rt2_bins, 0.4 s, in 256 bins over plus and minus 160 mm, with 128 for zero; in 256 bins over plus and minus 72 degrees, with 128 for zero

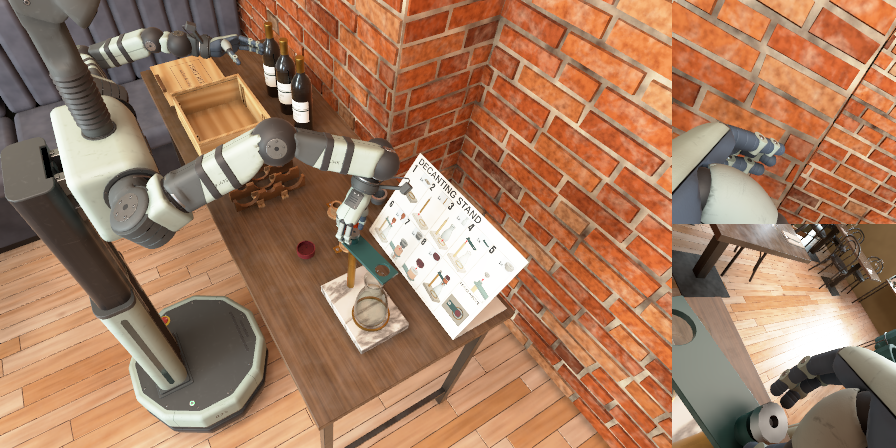R 484 -334 271, 2 -1 -100, -93 -36 -1, 39, tips 13 14 104, 20 66 105, 6 65 105, -8 34 55. L 485 270 422, 44 -88 -18, -90 -44 -2, 81, tips 13 10 103, 18 -89 104, 3 -89 105, -11 -90 102. Base. Camera 127 -876 1112, 31 54 -78, 87 -48 1

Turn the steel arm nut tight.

0 128 129 128 128 128 128 131 128 128 128 128 128 128 128 128 128 128 128 128 128 128 128 128 128 128 0 128 128 128 128 128 128 128 128 128 128 128 128 128 128 128
